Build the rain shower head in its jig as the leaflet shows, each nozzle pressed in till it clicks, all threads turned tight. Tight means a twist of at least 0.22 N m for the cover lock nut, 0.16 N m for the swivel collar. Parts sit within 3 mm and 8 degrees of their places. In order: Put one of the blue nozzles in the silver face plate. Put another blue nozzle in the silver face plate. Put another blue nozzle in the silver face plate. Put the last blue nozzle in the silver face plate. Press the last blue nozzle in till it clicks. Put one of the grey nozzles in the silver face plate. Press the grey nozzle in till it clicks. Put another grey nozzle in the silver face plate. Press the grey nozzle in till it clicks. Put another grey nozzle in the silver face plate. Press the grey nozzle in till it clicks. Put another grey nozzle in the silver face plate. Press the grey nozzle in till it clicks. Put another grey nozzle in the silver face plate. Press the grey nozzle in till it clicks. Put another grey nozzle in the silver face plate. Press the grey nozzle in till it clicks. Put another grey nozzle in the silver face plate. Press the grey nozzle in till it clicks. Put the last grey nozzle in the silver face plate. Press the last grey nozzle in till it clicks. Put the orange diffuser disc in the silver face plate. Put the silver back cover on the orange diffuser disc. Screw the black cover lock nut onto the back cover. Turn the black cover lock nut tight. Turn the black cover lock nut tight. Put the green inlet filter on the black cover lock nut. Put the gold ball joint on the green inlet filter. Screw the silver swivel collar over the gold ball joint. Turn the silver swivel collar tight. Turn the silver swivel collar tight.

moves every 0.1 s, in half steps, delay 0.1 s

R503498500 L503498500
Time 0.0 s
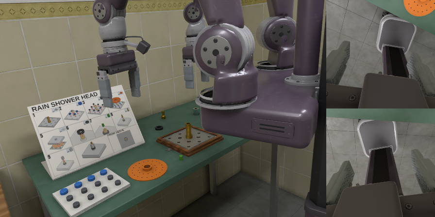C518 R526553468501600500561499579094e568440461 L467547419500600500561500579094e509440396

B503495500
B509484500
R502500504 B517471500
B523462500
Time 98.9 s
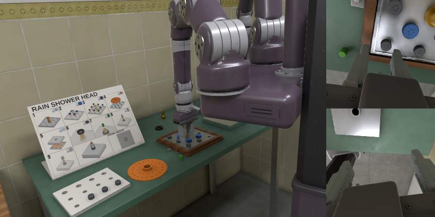C518 R598554569500600499561501579094e594449518 L509616491500600500579500562036e512490473

L419494426
L417494425
L416494429
Re500498500 L416494429e428496439
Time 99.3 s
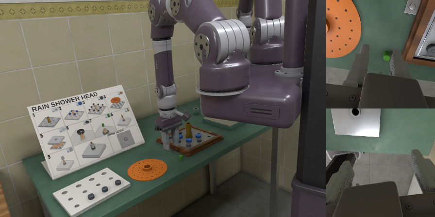C518 R598554569500600499561501579094e594449518 L492615476500600500579500562036e496489464

L416494432e432500435
L415494430e435498432
L415492430e437496429
L413492432e441498427
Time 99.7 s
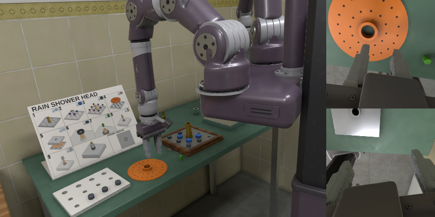C518 R598554569500600499561501579094e594449518 L475614461500600500579500562036e481488451

L413492432e446500426
L413494429e448502425
L416494426500500500500e454504428
L416494426
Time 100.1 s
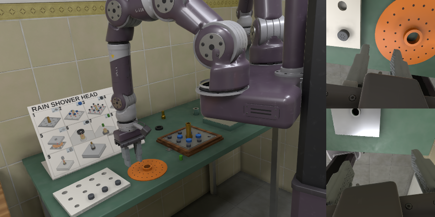C518 R598554569500600499561501579094e594449518 L456613445500600501579499562036e471488436

L416496429
L416498429
L418504430
L425516437
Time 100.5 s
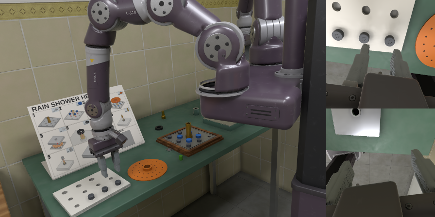C518 R598553569500600499561501579094e594449518 L441612432500600501579499562036e464491423

L441528449
L462538467
L479540482
L491528492
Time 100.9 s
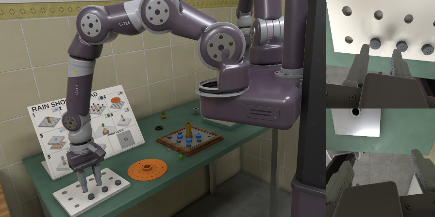C518 R598553569500600499561501579094e594449518 L429620423500600500579499562036e459500417

hold
L501500498
hold
L501500498
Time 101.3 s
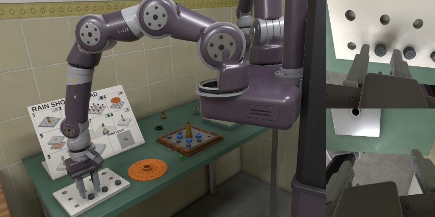C518 R598554569500600499561501579094e594449518 L429621422500600500579500562036e459501417

L500510500
L500520500
L503516500
hold
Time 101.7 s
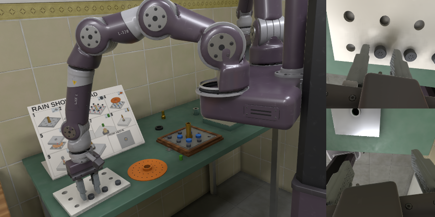C518 R598554569500600499561500579094e594449518 L429624423500600500579500562036e458504417

L501498498
hold
L501498498500500500464
hold
hold
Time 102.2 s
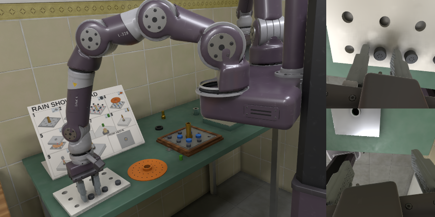C518 R598554569500600499561500579094e594449518 L429624422500600500579500562022e459504417

hold
L500496500
L500486500
L502474501
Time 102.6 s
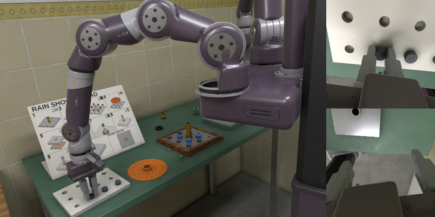C518 R598554569500600499561500579094e594449518 L429623423500600500579500562018e459503417

L518460513
L539456529
L561462548
L578476560
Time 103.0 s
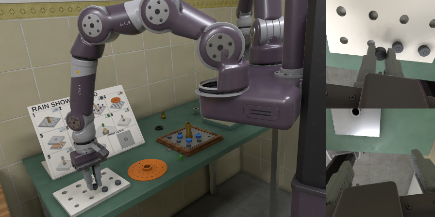C518 R598553569500600499561500579094e594449518 L436616428499600500579501562018e462494422

L587488568
L588494569
L588494569
L585494570
